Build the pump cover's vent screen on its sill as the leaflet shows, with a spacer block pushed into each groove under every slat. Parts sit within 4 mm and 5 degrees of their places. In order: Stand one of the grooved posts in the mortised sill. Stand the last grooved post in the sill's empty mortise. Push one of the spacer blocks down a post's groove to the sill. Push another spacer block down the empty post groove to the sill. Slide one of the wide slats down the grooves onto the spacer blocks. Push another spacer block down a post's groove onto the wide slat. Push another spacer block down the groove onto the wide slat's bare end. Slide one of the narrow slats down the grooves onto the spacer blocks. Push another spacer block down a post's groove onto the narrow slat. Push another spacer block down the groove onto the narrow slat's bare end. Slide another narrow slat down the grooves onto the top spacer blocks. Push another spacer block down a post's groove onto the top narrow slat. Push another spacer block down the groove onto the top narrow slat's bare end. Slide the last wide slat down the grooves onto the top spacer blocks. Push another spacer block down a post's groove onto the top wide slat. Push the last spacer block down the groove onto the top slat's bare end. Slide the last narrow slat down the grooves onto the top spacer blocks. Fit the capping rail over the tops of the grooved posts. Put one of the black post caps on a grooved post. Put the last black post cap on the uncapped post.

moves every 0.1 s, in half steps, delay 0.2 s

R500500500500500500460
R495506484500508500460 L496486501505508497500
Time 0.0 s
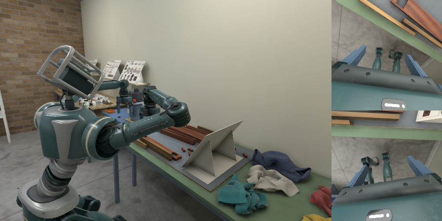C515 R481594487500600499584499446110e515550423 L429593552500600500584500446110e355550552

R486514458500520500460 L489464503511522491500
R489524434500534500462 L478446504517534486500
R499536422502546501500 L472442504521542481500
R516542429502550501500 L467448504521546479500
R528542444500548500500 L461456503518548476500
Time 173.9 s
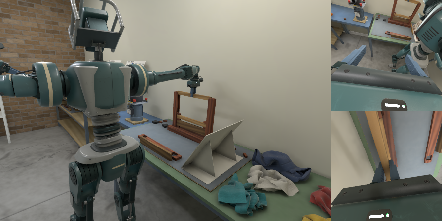C515 R558565603501600499427500432016e532514533 L322524480566551555564501423110e311523385

R500558500
R499576502
R500580500
R500584500500500500500
R501584498
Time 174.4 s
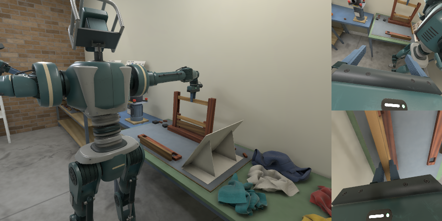C515 R559578603501600499427500432016e533518533 L322524480566551555564501423110e311523385

R500582500
R500578500e495526515
R500566500
R500550500
R500534500
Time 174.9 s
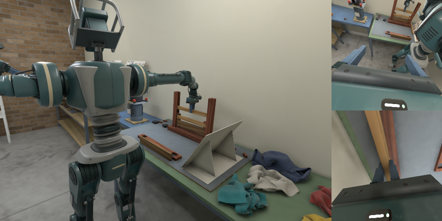C515 R559601602501600499427500432016e532523536 L321524480566551555564501423110e311523385

R500524500
R500512500
R500504500
hold
hold
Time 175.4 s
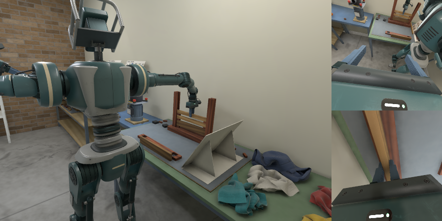C515 R559609602501600499427500432016e530526539 L322524480566551555564501423110e311523385

R500498500500500500518
hold
hold
hold
R500498500
R498478499
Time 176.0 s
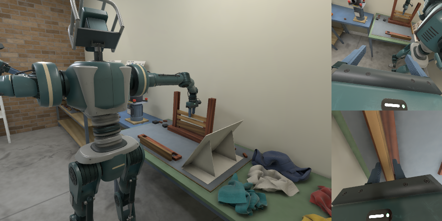C515 R559608602501600499427500432034e530526539 L321524480566551555564501423110e311523385

R499454497
R501432496500506500500
R501420496501514503500
R502412492505528504500e514480460
R503408490508540507500
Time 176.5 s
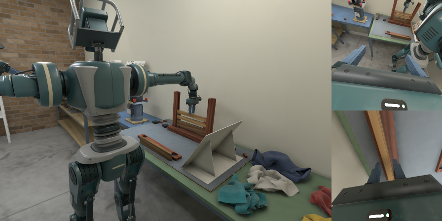C515 R559599602501600499426500433034e532523536 L321524480566551555564501423110e311523385

R504408489510548507500
R501414490511550505500
R500420494511550504500
R501422496513550504500
R503424499514550502500
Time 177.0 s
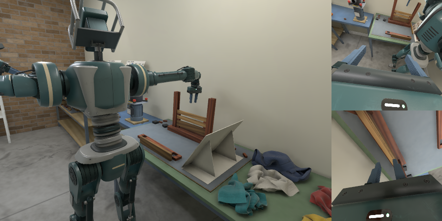C515 R559575600499600508407502464034e535516525 L322524480566551555564501423110e311523385

R500426500512548502500e501478475
R496434507512546502500
R494446513511542499500
R493462515509532499500
R491476516506522500500
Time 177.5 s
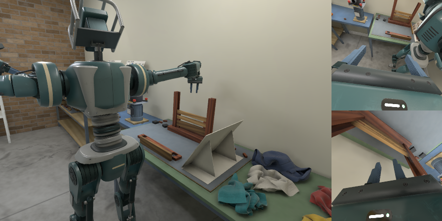C515 R559555600504598520400502509034e536509518 L321524480566551555564501423110e311523385

R495490511503512499500
hold
hold
hold
B503499500
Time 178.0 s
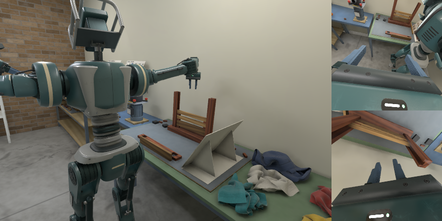C515 R557549603510597524404503527034e535506518 L321524480566551555564501423110e311523385

B511498500
B522496500
B534494500
B544492500
B552491501
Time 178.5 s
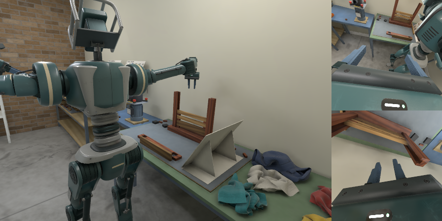C515 R554549608509597524404503527034e533506522 L318524485566551555564501423110e309523389

B559490501
B563489501
B564488500
B564488500
B561489500
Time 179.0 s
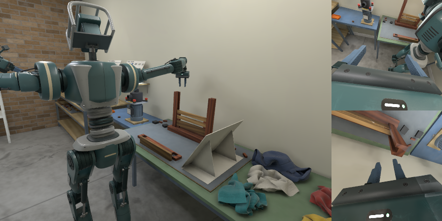C515 R537549635509597524404503527034e517506547 L301524512565551555564501423110e293523413

B556490501
B550491501
B542493500
B531494500
B520496500
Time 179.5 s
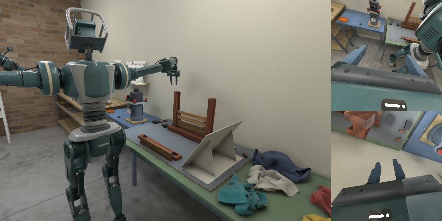C515 R520549662510597523404503527034e499506575 L284524538566551555564501423110e276523441

hold
hold
hold
hold
hold
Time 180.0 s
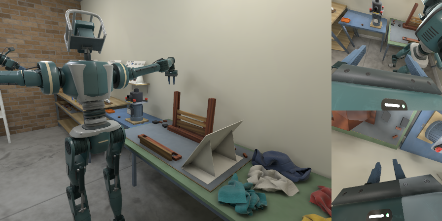C515 R516549668509597524404503527034e494506583 L281524544565551555564501423110e271523449

hold
hold
hold
R500506500 L500506500
R500518500e500516500 L500518500e500516500
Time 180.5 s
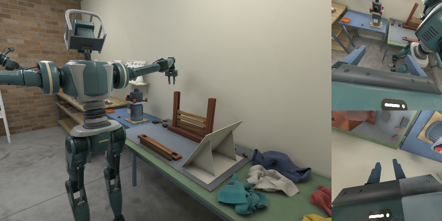C515 R516549668509597524404503527034e494506583 L281524544565551555564501423110e271523449

R500530500e500532500 L500530500e499532502
R500540500e500542500 L500540500e500542500
R500548500e500542500 L500548500e501542498
R500552500e501546498 L500552500e501544498
R500546500e500544500 L500546500e500544500
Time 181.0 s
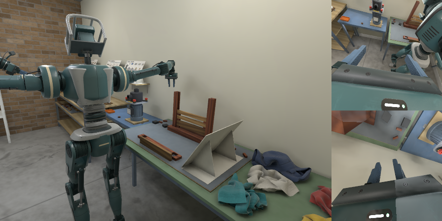C515 R516556668509597524404503527034e494512583 L281532544565551555564501423110e271529449

R500544500e500544500 L500544500e500544500
R500544500e500544500 L500544500e500544500
R500542500e500544500 L500542500e500544500
R500542500e500542500 L500542500e500542500
R500540500e500540500 L500542500e500542500
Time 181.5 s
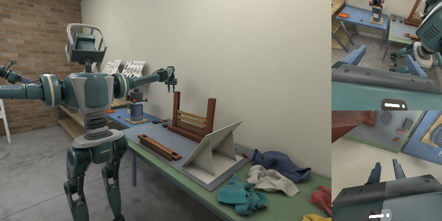C515 R516569668509597524404503527034e494524582 L281544544565551555564501423110e271541448

R500540500e500540500 L500540500e500540500
R500540500e500540500 L500540500e500540500
R500540500e500540500 L500540500e500540500
R500540500e500540500 L500540500e500540500
R500538500e500540500 L500536500e500540500
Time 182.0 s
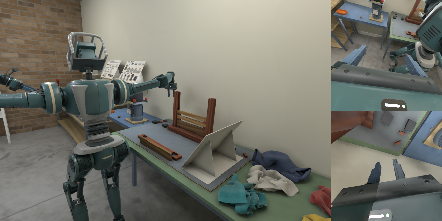C515 R516580668509597524404503527034e494535583 L281556544565551555564501423110e271552448

R500534500e500538500 L500532500e499538502
R500524500e499534502 L500524500e499536504
R500512500 L500512500
hold
R500500500
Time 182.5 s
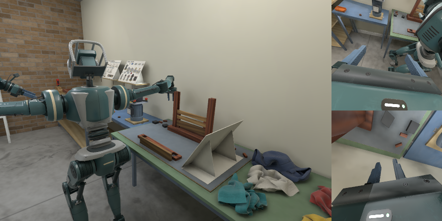C515 R516589668509597524404503527034e494545583 L281564544565551555564501423110e271562449

hold
hold
R483510522504516499500 L500502500
R463522545509532497500
R452532559510544495500
R453534563513550493500
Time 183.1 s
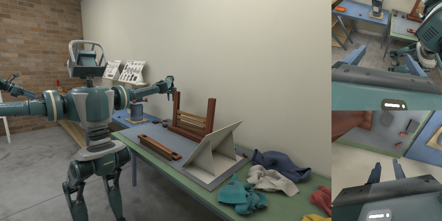C515 R515589669511596525405503531034e494546583 L281564544565551555564501423110e271563449

R458536560513554492500e483504555
R464540556511556491500
R478546550511554491500
R491556543512554489500
R499562535510554488500
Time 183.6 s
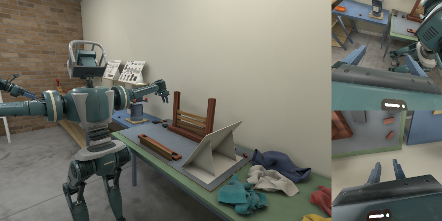C515 R504599686530592526429504570034e490546597 L281564544565551555564501423110e271563449

R506568529508554488500
R504574522507556485500
R495576515505556485500
R475576507502554486500
R459576498502552486500
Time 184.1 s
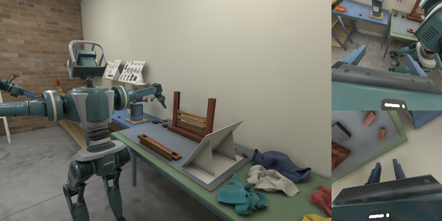C515 R503616695551585513473502596034e482556615 L281564544565551555564501423110e271563449

R469576490502538488500
R490572491500522494500
R511560493
R516546497500502500500
R511524497
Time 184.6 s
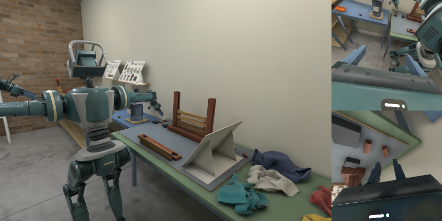C515 R498636694561579492512501599034e470573627 L281564544565551555564501423110e271563449

hold
R500500500
hold
hold
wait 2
R508516500
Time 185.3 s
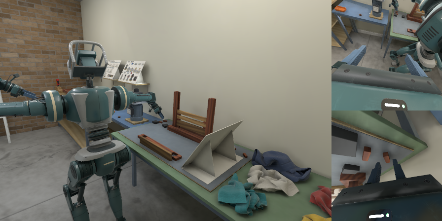C515 R500642694561579492513501599034e469575628 L281564544565551555564501423110e271563449

R516530501
R517534499
R511528499
R507516498
hold
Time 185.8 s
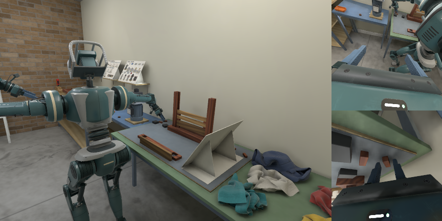C515 R503648694561579491513501599034e468578628 L281564544565551555564501423110e271563449

hold
R499500502502500501466
hold
hold
hold
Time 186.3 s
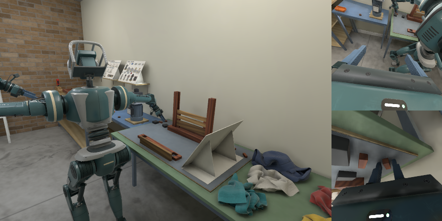C515 R503649694561579492513500599025e467579628 L281564544565551555564501423110e271563449

hold
hold
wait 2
R501474498
R504448495498502499500
R516426482500508500500
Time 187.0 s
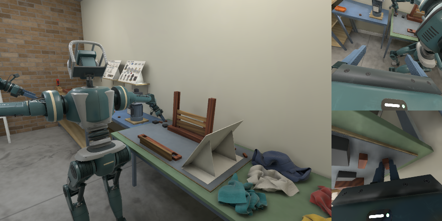C515 R503649694561579492513500599015e467579628 L281564544565551555564501423110e271563449

R526420470501512498500
R533412460499514497500
R535410456498516499500
R536410457500518500500
R537412455500520500500e525456466
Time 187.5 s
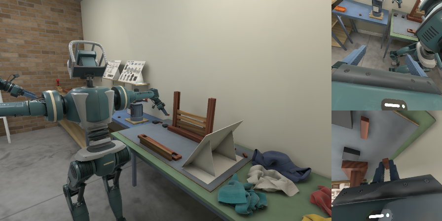C515 R508630688561578488520500598015e475566623 L281564544565551555564501423110e271563449

R537412455500520500500e523464467
R540414454501520498500
R542416452499522497500
R542416452500522500500
R543418450500520500500
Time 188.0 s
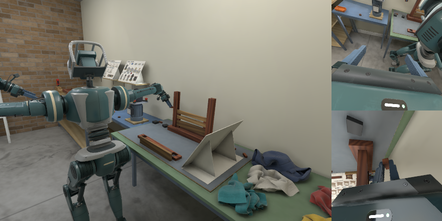C515 R519604674558578476539499592015e482554614 L281564544565551555564501423110e271563449

R546420447501520498500
R548424446500522500500e500460479
R551428445500522500500e493450481
R552430441498520499500
R554436439501518498500
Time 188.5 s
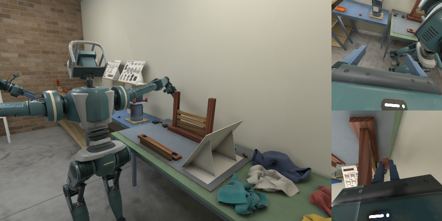C515 R531582660552578465557499582015e484544607 L281564544565551555564501423110e271563449

R558444434501518498500
R562452429500518500500
R562464423500516500500
R559478418500512500500
R556490413500508500500
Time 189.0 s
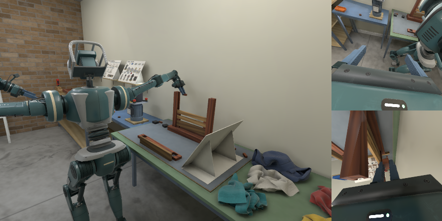C515 R546566642545578457570498571015e484536602 L281564544565551555564501423110e271563449

R555502412500506500500
R553516412
R548526412e526514429
R542536413
R539542414499498502500
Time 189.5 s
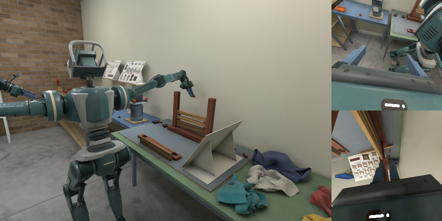C515 R561567618542578455574498567015e489535588 L281564544565551555564501423110e271563449

R537544415
R537546415
R533546420
R529542427499500502500
R520536443
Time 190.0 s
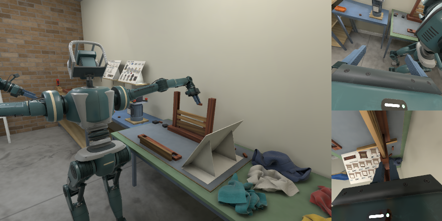C515 R571579594542579455574500567015e494540569 L281564544565551555564501423110e271563449

R512526460
R506514481
hold
hold
hold
